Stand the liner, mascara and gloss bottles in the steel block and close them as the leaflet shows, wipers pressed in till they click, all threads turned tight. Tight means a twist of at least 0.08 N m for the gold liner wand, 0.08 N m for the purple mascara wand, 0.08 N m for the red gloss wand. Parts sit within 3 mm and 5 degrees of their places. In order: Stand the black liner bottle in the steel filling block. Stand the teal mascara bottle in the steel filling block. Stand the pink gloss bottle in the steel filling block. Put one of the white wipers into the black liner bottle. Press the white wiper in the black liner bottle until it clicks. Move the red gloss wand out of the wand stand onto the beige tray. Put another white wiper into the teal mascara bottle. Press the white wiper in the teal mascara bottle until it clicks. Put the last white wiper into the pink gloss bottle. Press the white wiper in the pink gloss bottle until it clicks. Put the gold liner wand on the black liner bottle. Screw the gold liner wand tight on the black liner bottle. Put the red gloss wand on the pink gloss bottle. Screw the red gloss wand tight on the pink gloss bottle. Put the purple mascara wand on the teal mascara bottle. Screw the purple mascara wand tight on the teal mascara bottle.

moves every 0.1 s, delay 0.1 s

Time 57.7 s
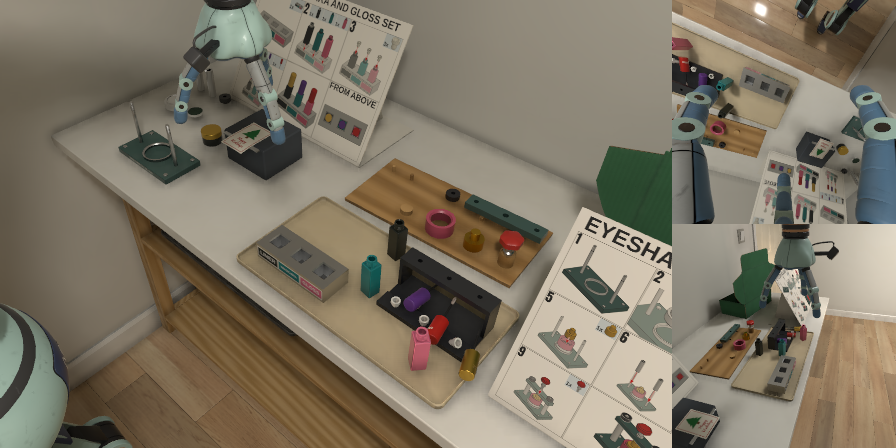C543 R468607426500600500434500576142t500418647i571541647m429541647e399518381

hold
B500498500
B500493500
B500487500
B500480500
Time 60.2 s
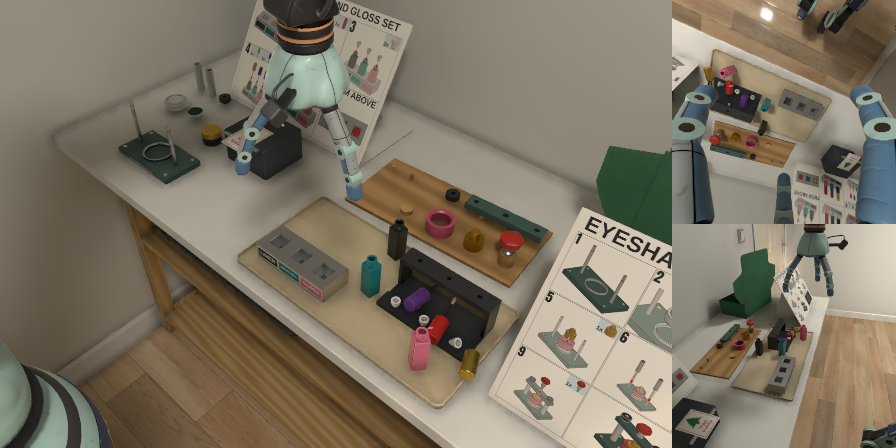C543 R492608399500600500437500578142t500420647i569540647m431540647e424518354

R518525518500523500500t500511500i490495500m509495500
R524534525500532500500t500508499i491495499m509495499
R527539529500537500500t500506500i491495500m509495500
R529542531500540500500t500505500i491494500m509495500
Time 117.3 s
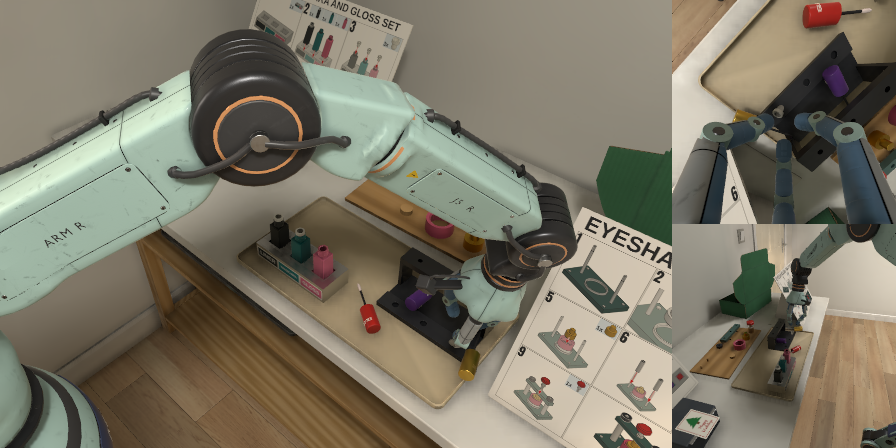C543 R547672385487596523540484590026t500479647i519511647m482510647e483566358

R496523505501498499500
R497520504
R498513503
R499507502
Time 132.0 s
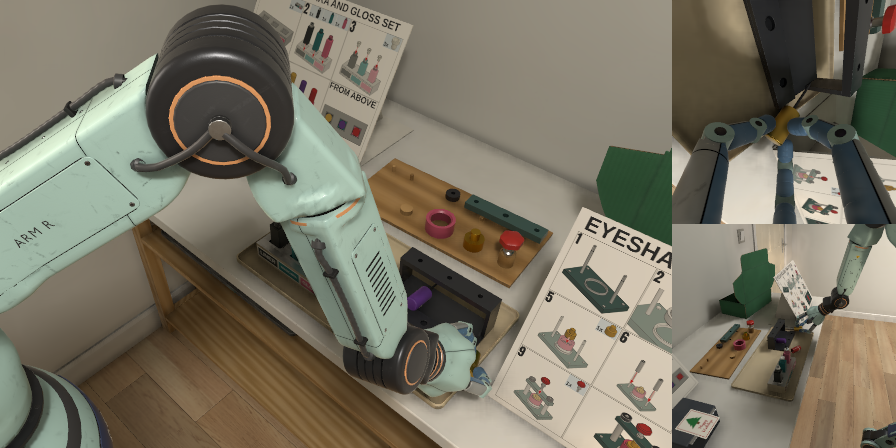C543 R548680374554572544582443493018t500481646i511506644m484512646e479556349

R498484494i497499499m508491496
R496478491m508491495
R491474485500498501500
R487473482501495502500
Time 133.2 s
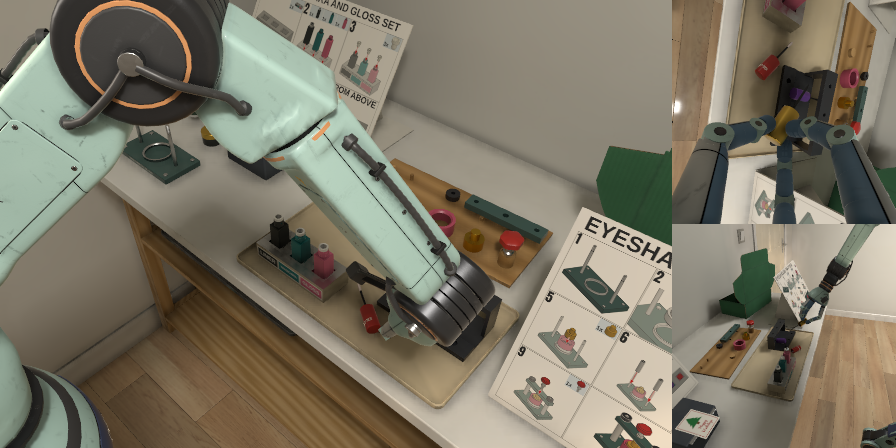C543 R523657385490585552575472560017t500481646i509506643m483510646e468543352

R461483546474461505500
R459482548471461498500
R457482549472463490500
R456483549474465482500
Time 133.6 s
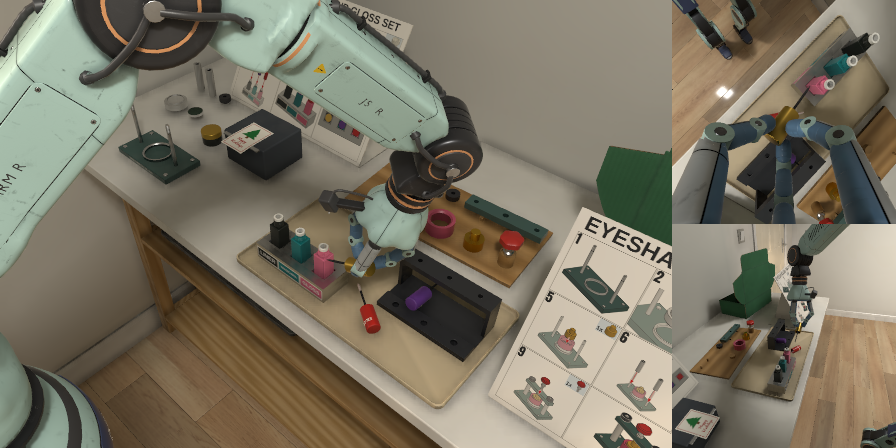C543 R506650403471596502530507595017t500481646i509506644m482510646e457541373

R456483546478467475500i497498498m508491495
R454483545484468469500
R455483543492469465500i499499499
R457485539499471464500
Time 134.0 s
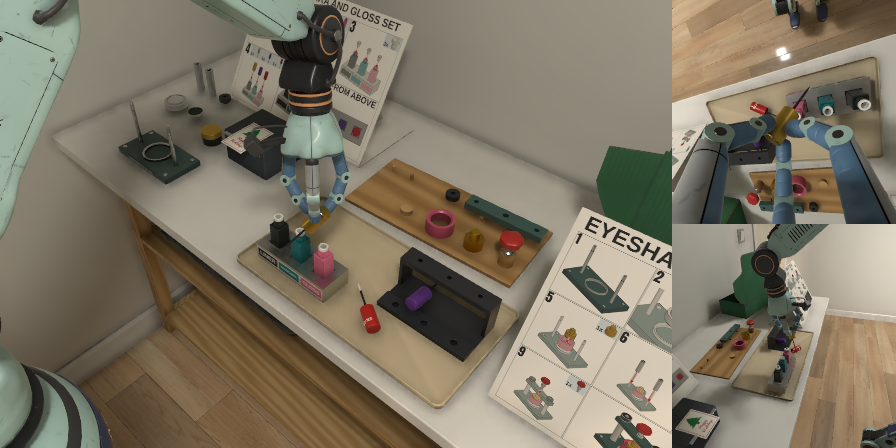C543 R488642422519593470491532594017t500481646i508505643m482510646e433532383

R463493532505474468500
R470501527508478475500
R483507516507487486500
R494509507504494494500
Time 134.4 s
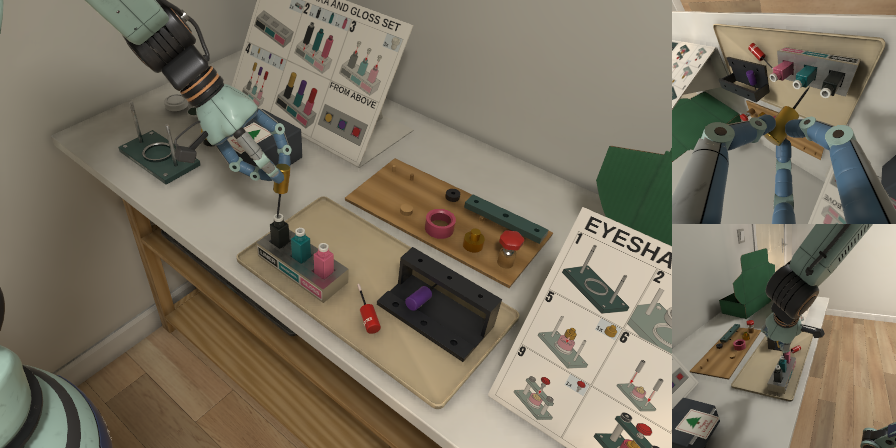C543 R474640435564576491472534590017t500481646i509505643m482510646e421529385

R500506501
hold
hold
hold
hold
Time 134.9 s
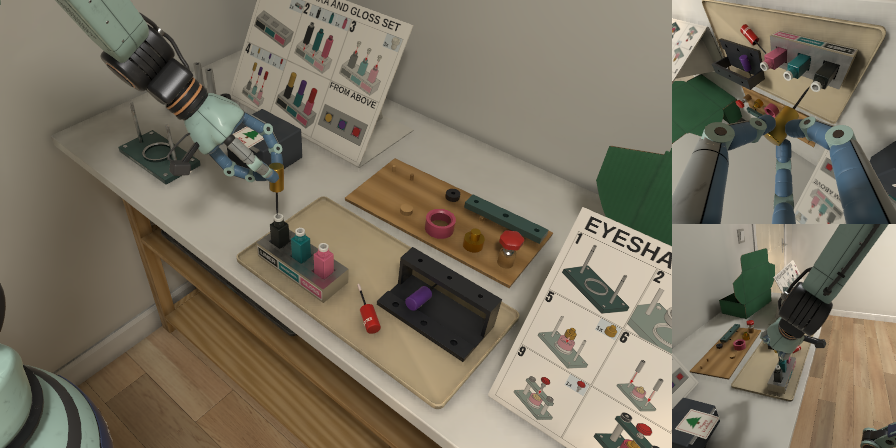C543 R474642436566575494471533590017t500481646i509505643m482510646e421529385

R501500499
hold
hold
hold
R499502500505500498500
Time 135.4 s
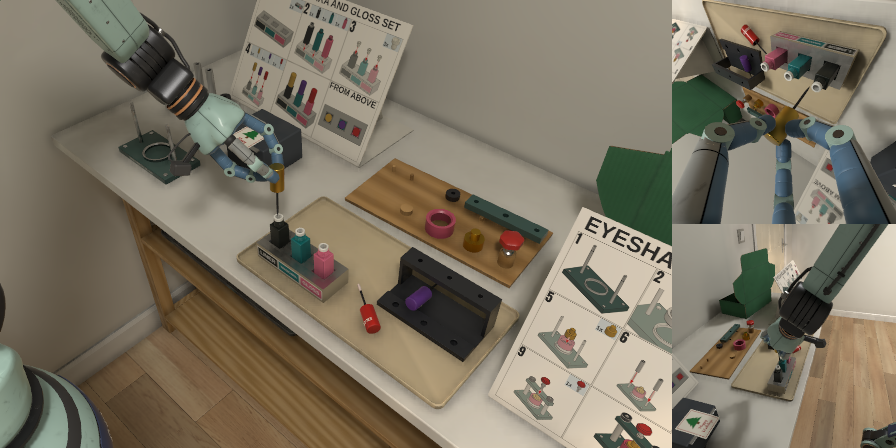C543 R474642436566575494471533590017t500481646i509505643m482510646e421529385

R497504500509500496500
R497505500507500497500
R498507500
R500513500
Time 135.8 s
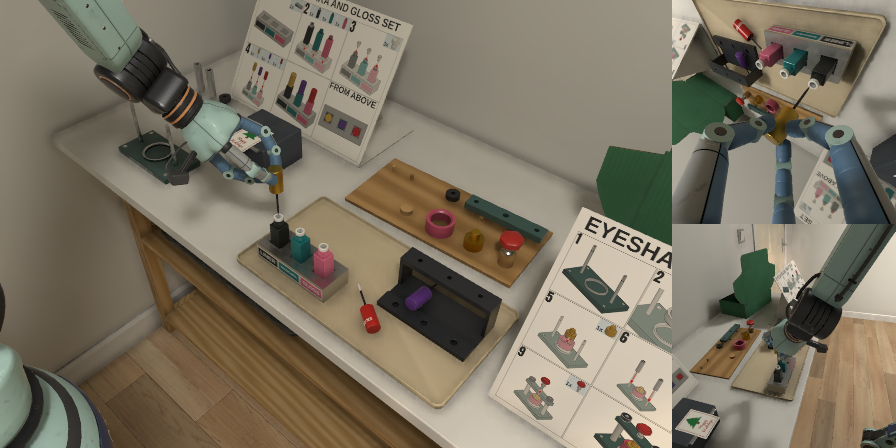C543 R473643436569572501472526592017t500481646i509505643m482510646e421529386

R500519500
R500523500
R500525500
R500524500
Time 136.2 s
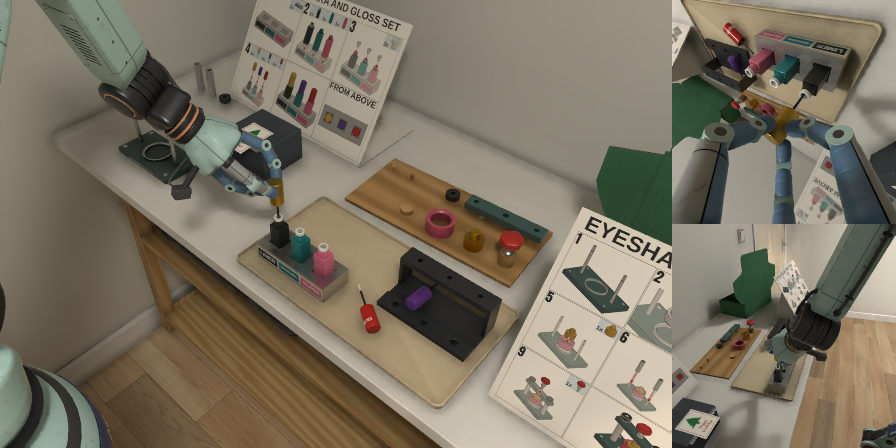C543 R473652436569572501472526592017t500481646i509505643m482510646e422534392

R500521499
R500514499
R500508500
hold
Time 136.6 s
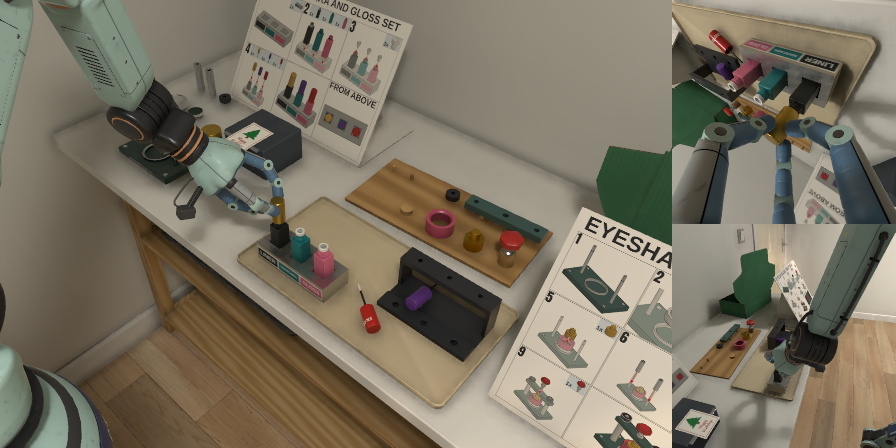C543 R473660436569572501472526592017t500481646i509505643m482510646e424538397

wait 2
Rt500506497i500499500m507493496
Rt500502499m502498499
Rt500499500i501501500m499500500
Rt500497500i503502500m497501500
Rt500496500i504503500m496502500
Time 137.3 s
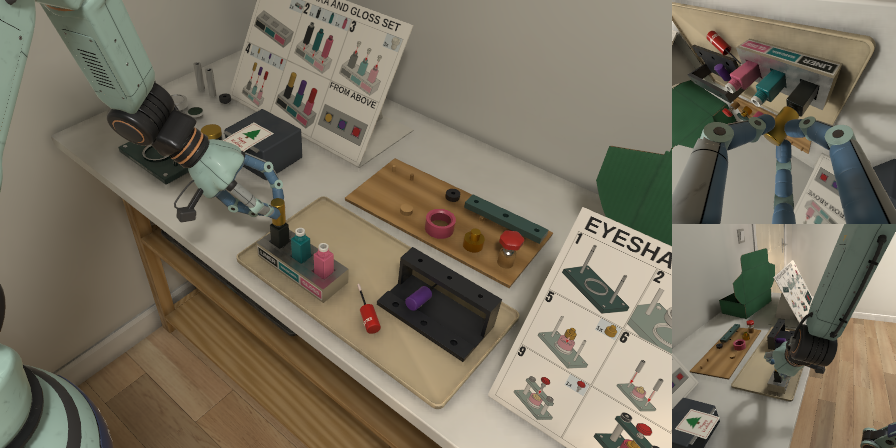C543 R473660436569572501472526592019t500479646i509505643m481511646e424538397

hold
Ri506503501m499501500
Rt500499500i507504502
R500500500500500501500i507504503
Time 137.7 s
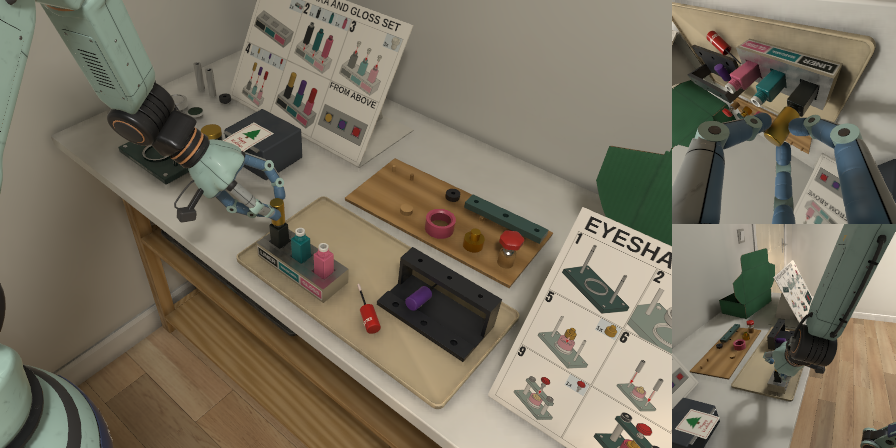C543 R473660436569572501472526592028t500476646i514509643m478512646e424538397

R502498500500500506500
R504495499500501513500i503502501
R505494499499501519500i502501501
R506493500499500523500
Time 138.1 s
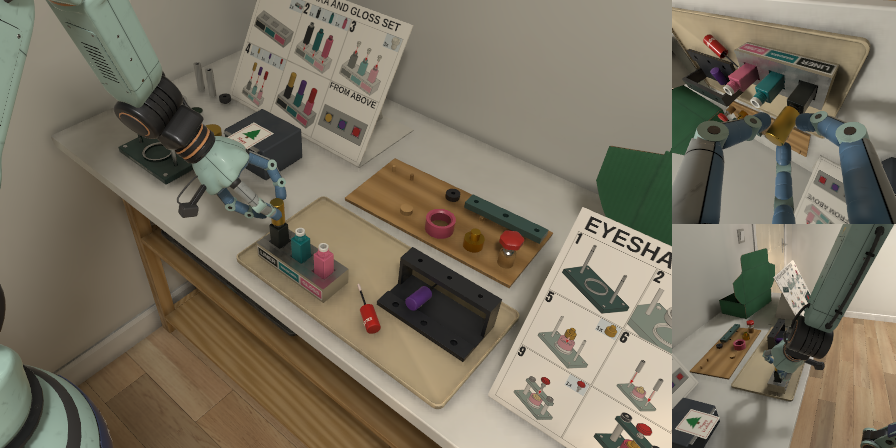C543 R474659436559581500470522593033t500476646i520512646m478512646e427535391

R506494501500499523500
R506495501500498521500
R505497500498493519500
R504498500497487519500
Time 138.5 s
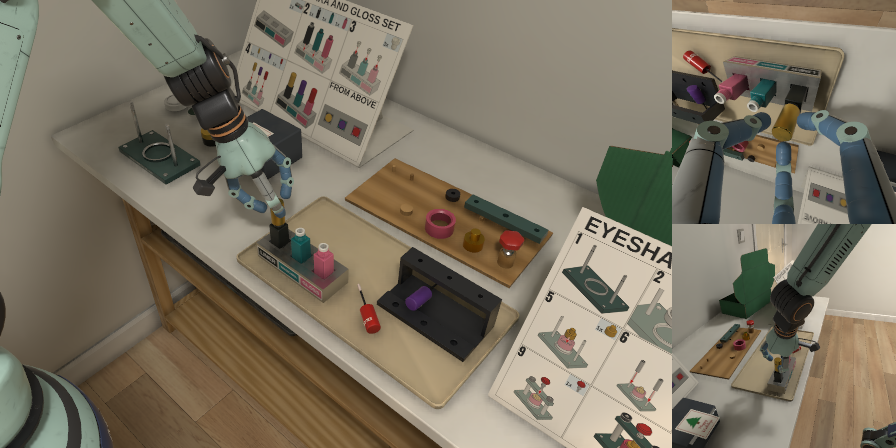C543 R476657436530595500462512592033t500475646i521513647m478512646e432533385

R504498500497482519500
R504498500497478518500
R502500501497468513500
R500501501499460507500
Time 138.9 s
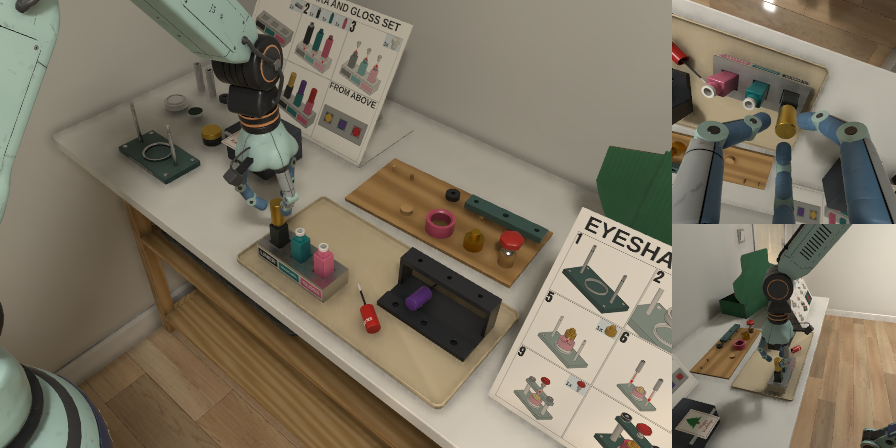C543 R477657436504600500434503575033t500475646i521513647m478512646e439535385

R500501500500465503500
R500501499500474501500
R500501499500486500500
R500500500
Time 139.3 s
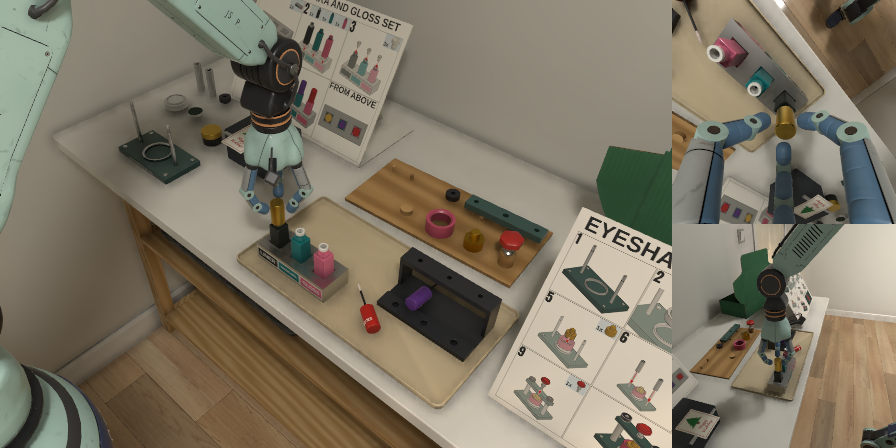C543 R477657436500600500408500538033t500475646i521513647m478512646e440536385

hold
hold
hold
hold
R500500500500506500500t500505500i496497500m504498500
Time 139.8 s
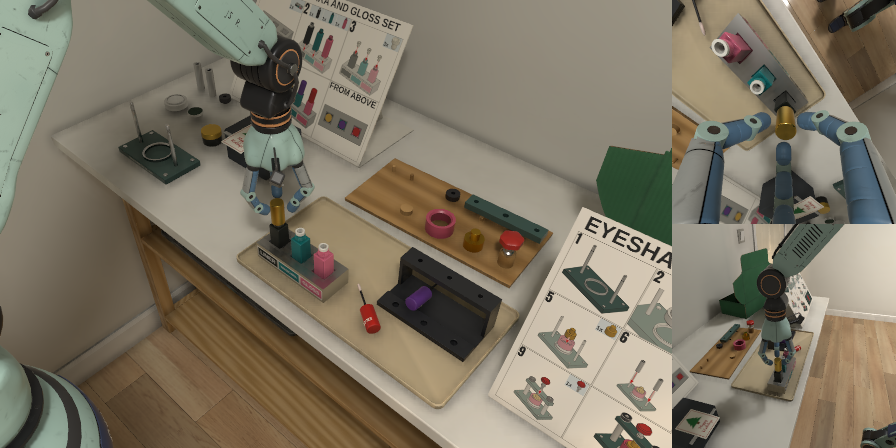C543 R477657436500600500407500537033t500475646i521513647m478512646e439536385

R500500500500514500500
R500500500500529500500t500505500i496497500
R499501500499543500500t500505500i495498500m504498500
R499501500499549500500t500505500i495498500
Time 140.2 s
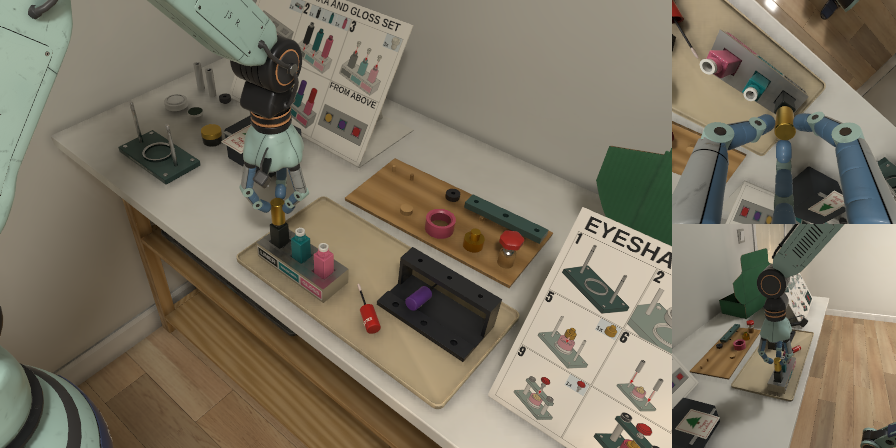C543 R476657436500600500430500571022t500482646i517509647m482510646e439536385

R500500500500551500500t500505500i495498500m504498500
R500500500500551500500t500502499i497498498m502498499
R500501500500552500500t500505497i492495495m508495496
R500501500500551500500t500509495i486493492m512492493
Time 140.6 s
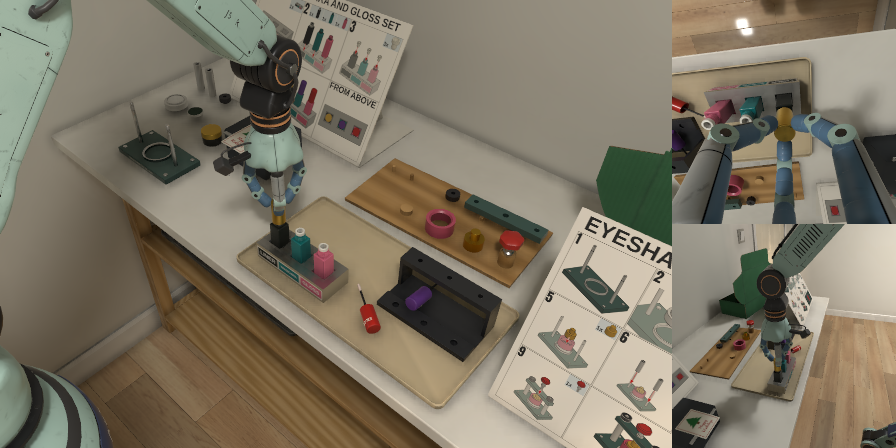C543 R476657436500600500500500600019t500484647i515508647m484510646e440536385

R500500500500550500500t500510495m513491493
R500500500500551500500m512492493
R500500500500552500500
R500500500500551500500
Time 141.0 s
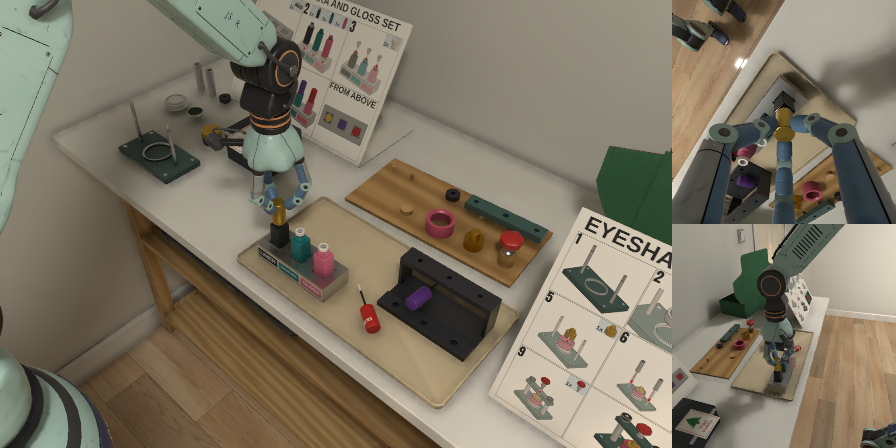C543 R476657436500600500570500572018t500484646i515507646m485509646e440536385

R500500500500551500500
R500500500500551500500
R500500500500551500500
R500500500500551500500
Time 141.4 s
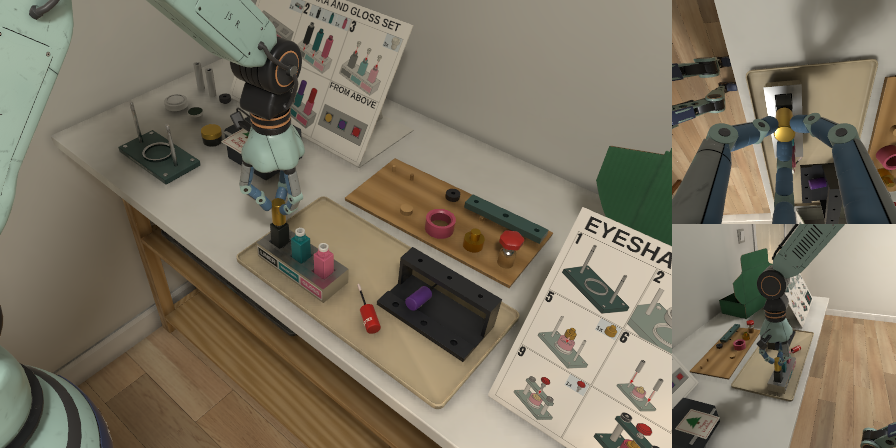C543 R476658436500600500600500503017t500484646i515507646m485509646e440536385

R500500500500551500500
R500501500500552500500i486495493m511491494
R499501500500551500500
R499500500500551500500
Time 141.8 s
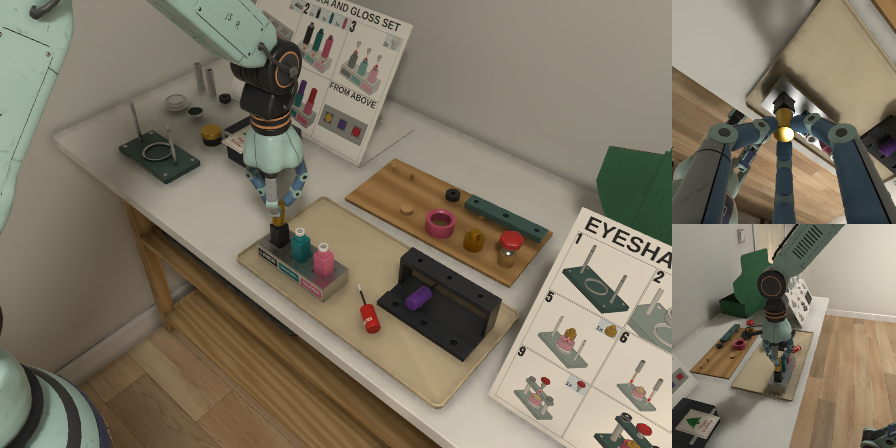C543 R476658436500600500574500432017t500484646i514508646m484509646e440536385

R500500500500551500500
R500500500500551500500
R500500500500551500500
R500501500500551500500
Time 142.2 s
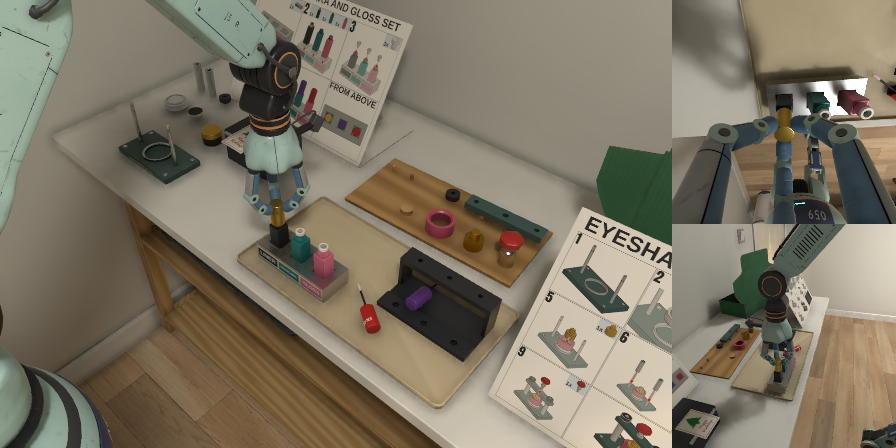C543 R476658436500600501505501400017t500484646i514508646m484509646e439536385

R500501500500548500500
R500500500499529500500
R499500500499510500500
R499500500500502500500
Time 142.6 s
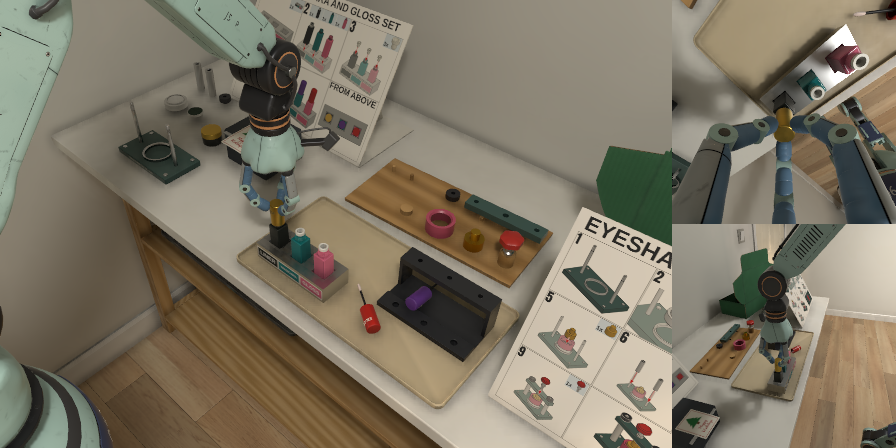C543 R476658436500600500460500408017t500484646i514508646m484509646e439536385

R500500500
Rt500507496i490496495m509493495
R500501500500497500500t500502499i496499499m503498499
R500501500500492500500t500499500i501500500m499501500
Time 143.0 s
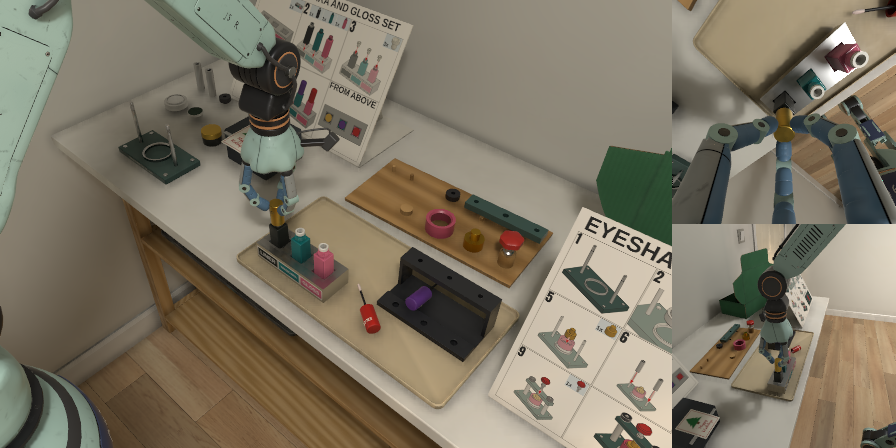C543 R476658436500600500461500408018t500484646i514508646m484509646e439536385

R500500500500475500500t500497500i503502500m498502500
R500500500500456500500
R500500500500448500500m499501500
R500500500500446500500t500498500m501500500
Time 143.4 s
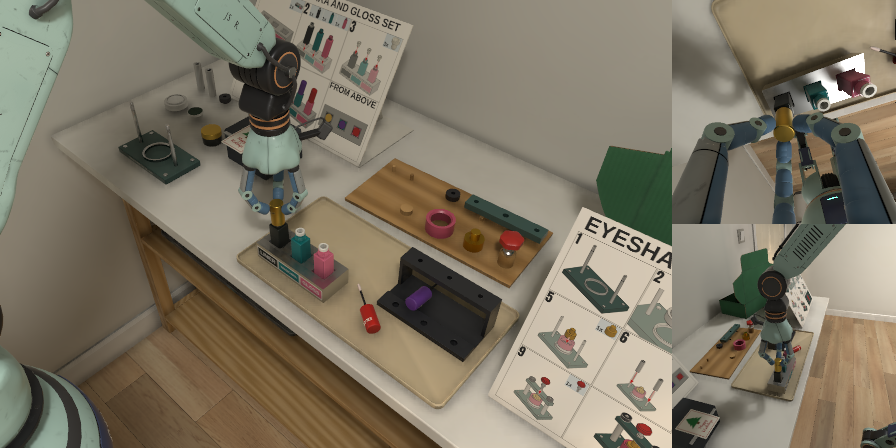C543 R476658436500600500516500401024t500481646i517510646m482511646e439536385

R500500500501447500500i501501500m500500501
R500500500501447500500
R500500500500447500500
R500500500500447500500
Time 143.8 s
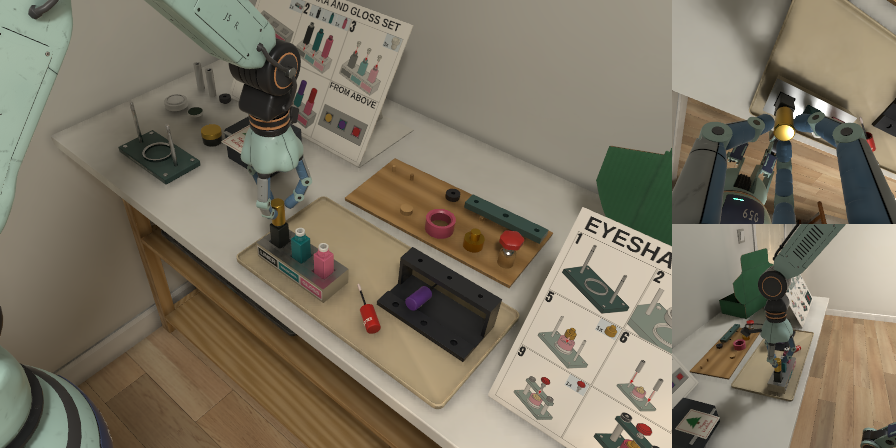C543 R476658436500600500582500443026t500479646i518511646m482511647e439536385

R500500500500446500500
R500500500500446500500
R500500500500447500500t500499501
R500500500500446500500
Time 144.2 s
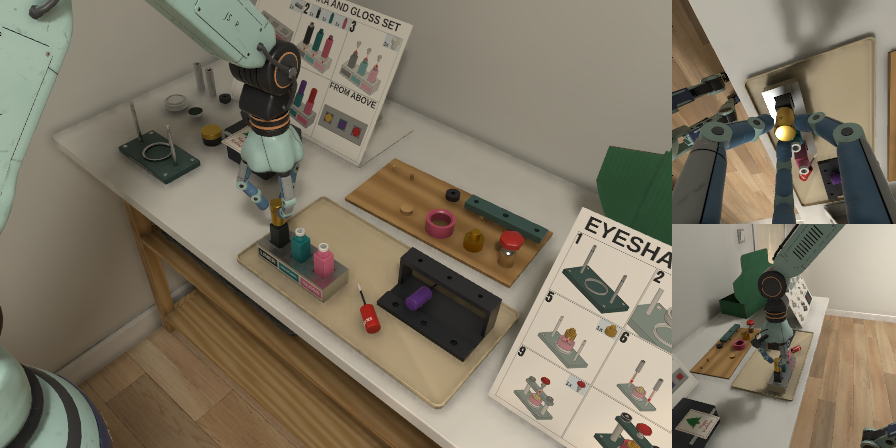C543 R476658436500600500598500521026t500479646i518511646m482511647e440536385

R500500500500447500500
R500500500500447500500
R500500500500447500500
R500500500500448500500
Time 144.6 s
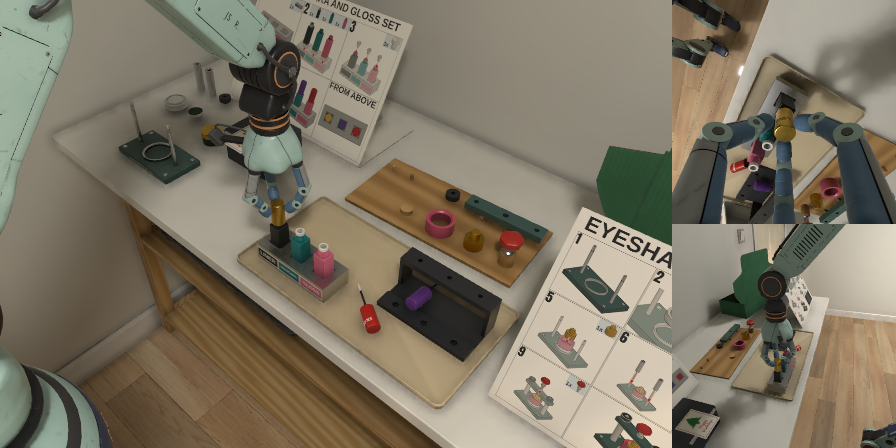C543 R476658436500600500554500584027t500478647i518511646m482511647e439536385

R500500500500446500500
R500500500500446500500
R500500500500447500500
R500500501500447500500
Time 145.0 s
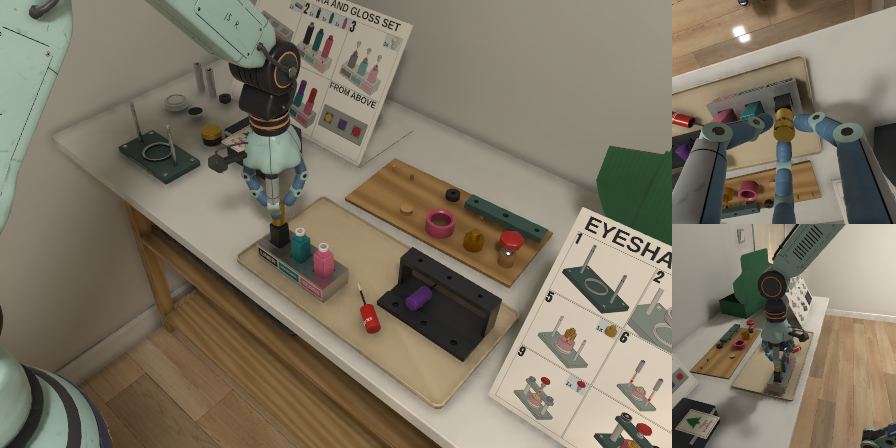C543 R476658436500600500476500597027t500478647i518511646m482511647e439536385

R500500501500446500500
R500500500500447500500
R500500499500446500500
R500500499500447500500
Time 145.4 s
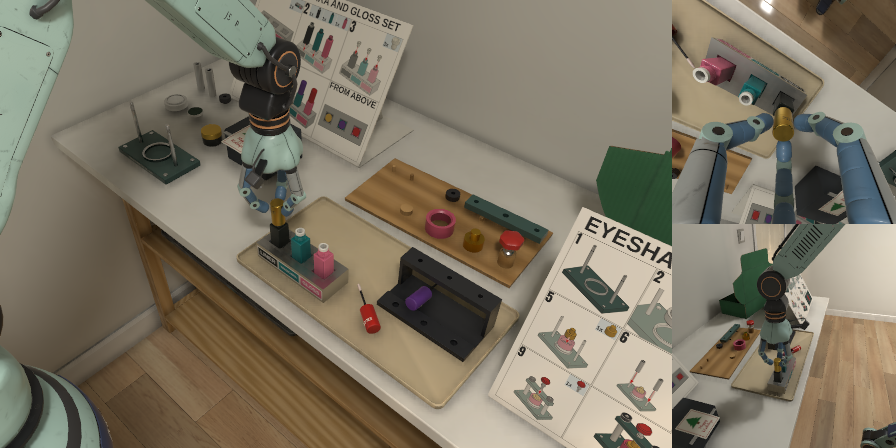C543 R476658436500600500413500550027t500478647i518511646m482511647e439536385

R500500500500447500500
R500500500500447500500
R500500500500446500500
R500500500501450500500
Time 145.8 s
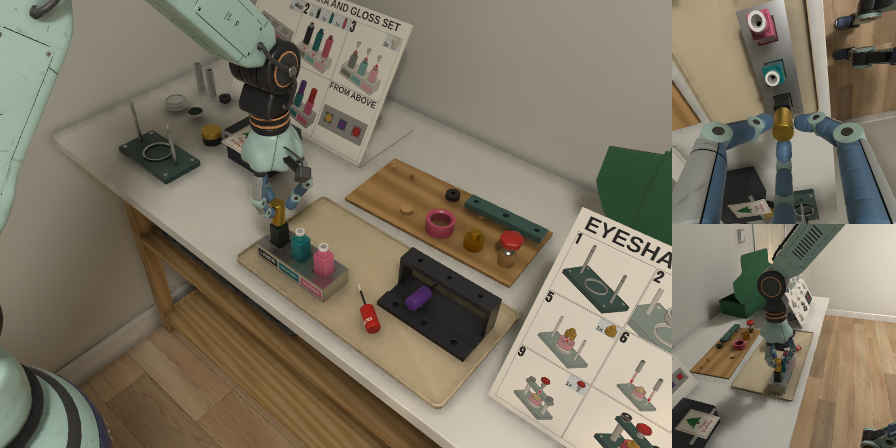C543 R476658436500600500404500472027t500478647i518511646m482511647e439536385

R500500500501469500500
R500500500500489500500
hold
hold
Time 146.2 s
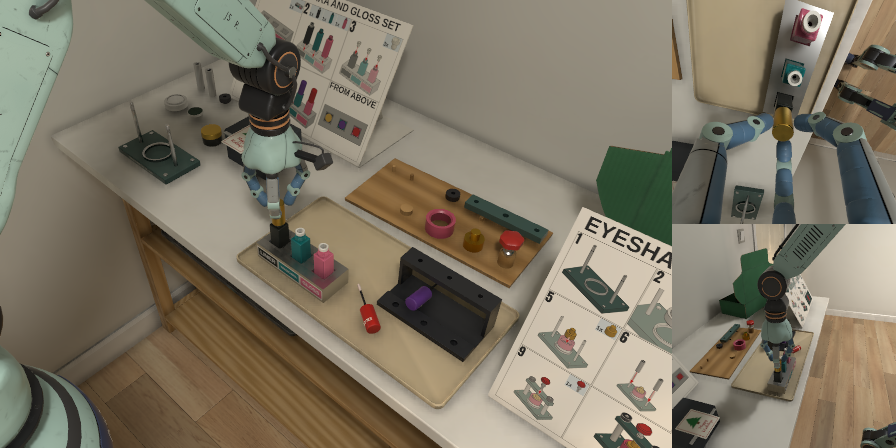C543 R476658436500600500416500446027t500478647i518511646m482511647e439536385

R500500500500506500500t500506500i497498501m505497500
R500500500500514500500
R500500500500530500500t500506499i496497500m506497499
R500500500500545500500t500502499i498499499m502498499
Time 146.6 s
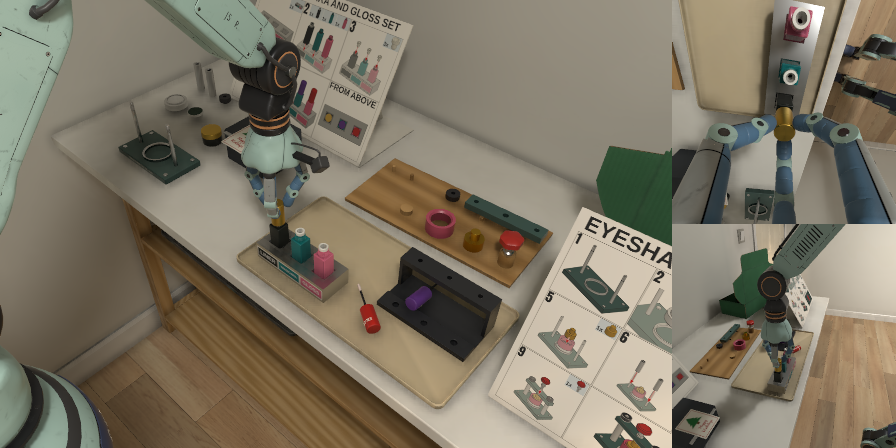C543 R476658436500600500405500468020t500483647i517509647m485509648e439536385

R500501500500552500500t500506497i493496496m507495496
R500501500500553500500t500510495i487494493m512492493
R500500500499552500500t500512494i485492492m514490491
R500500500499553500500m514491492
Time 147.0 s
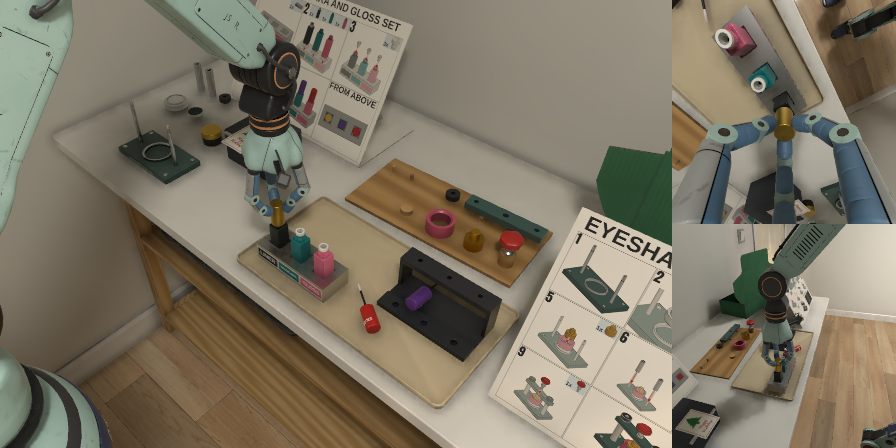C543 R476658436500600500410500545018t500484646i516509646m486509647e440536385

R500500500500552500500t500511495
R500500500500553500500i485493493m513491493
R500500500500553500500
R500500500500552500500
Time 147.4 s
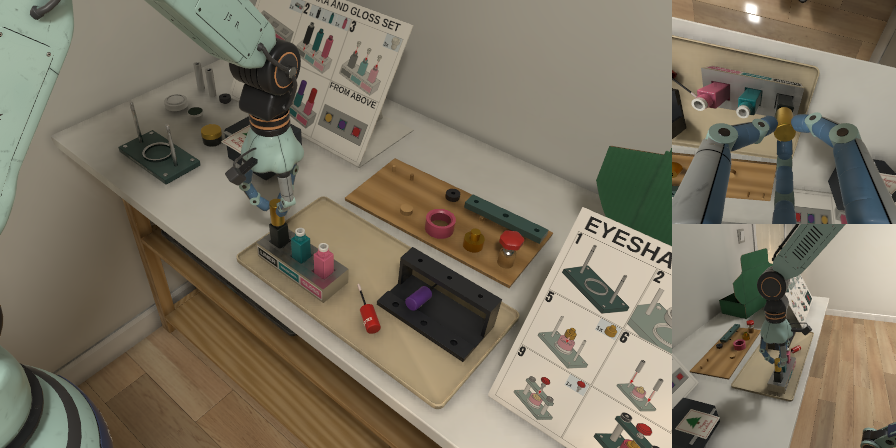C543 R476658436500600500469500595018t500484646i516509646m486509647e440536385

R500500500500552500500
R500500500500552500500
R500500500500552500500
R500500500500553500500
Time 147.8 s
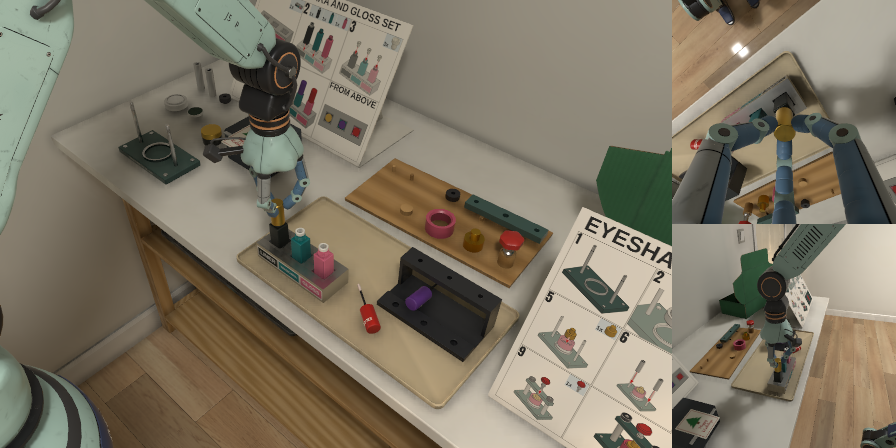C543 R476658436500600500546500589018t500484646i515509646m486509647e440536385

R500500500500553501500
R500500500500553501500
R500500500499553500500
R500500500499553500500
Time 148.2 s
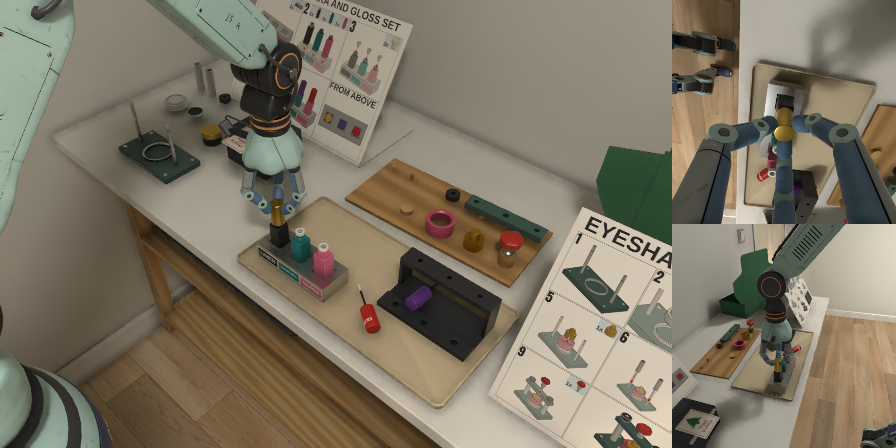C543 R476658436499600500596501529018t500484646i515509646m486509647e440537385

R500500500500553500500
R500500500500552500500
R500500500500553500500
R500500500500553500500
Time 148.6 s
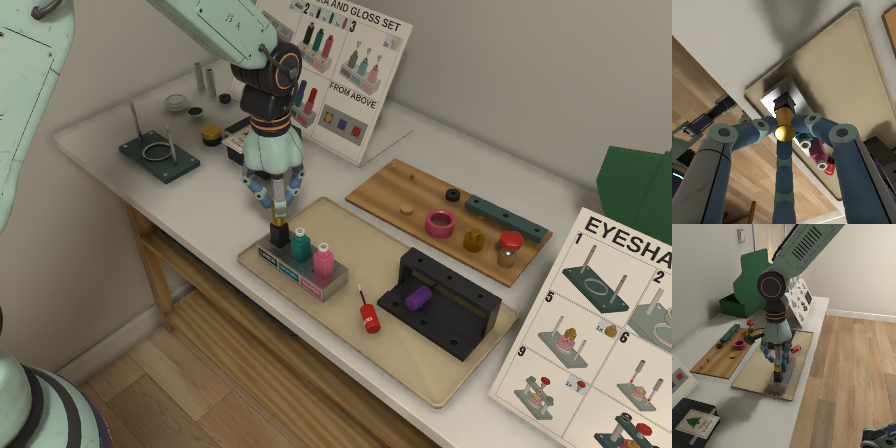C543 R476658436499600500588501452018t500484646i515509646m486509647e440537385

R500500500500553500500i485494492m513490492
R500500500500552500500
R499500500500553500500
R499499500500553500500
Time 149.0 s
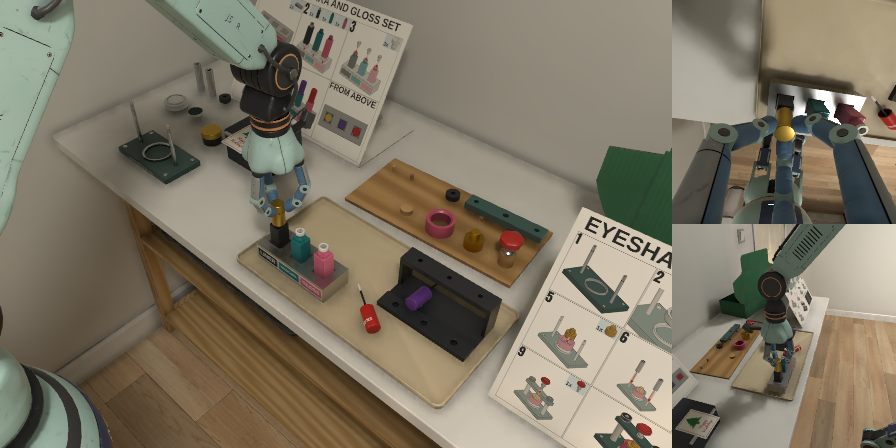C543 R476658436500600501526501403017t500484646i515509646m486508647e440536385

R500499500499552500500
R500500500499550500500
R500500500500531500500
R500500500500511500500
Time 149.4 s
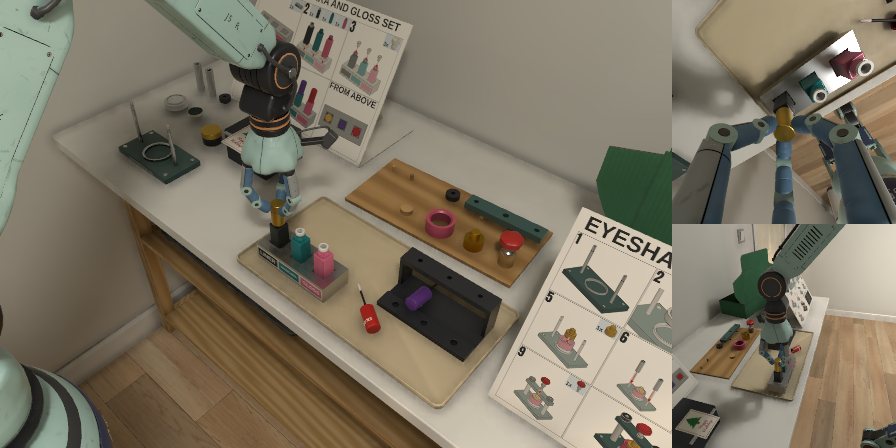C543 R476658436500600500462500408017t500484646i515509646m486508647e440536385

hold
hold
R500500500500497500500t500508497i490495495m510493495
R500500500500492500500t500503499i496498499m504498499
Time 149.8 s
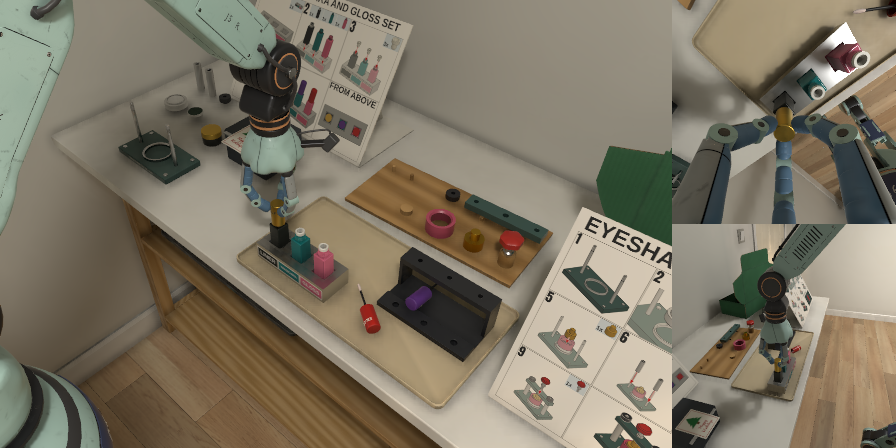C543 R476658436500600500462500408018t500483647i515509646m485508647e440536385

R500500500500474500500t500499500i501500500m499501500
R500500500500456500500t500497500i503502500m498502500
R500500500501448500500t500497499m498502499
R500500500501448500500
